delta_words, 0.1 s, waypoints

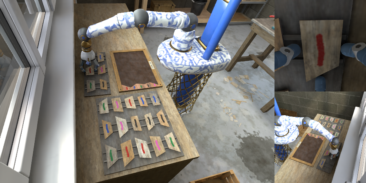R -253 765 844, -1 100 0, -95 -1 31, 65, tips 0 -41 147, 37 21 147, -32 19 147. Base. Camera 781, 7 76 65, 100 -10 0

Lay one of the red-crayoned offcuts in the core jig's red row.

R right 0 ccw 1 close 3t500504500i497498500m500500500 B501500500
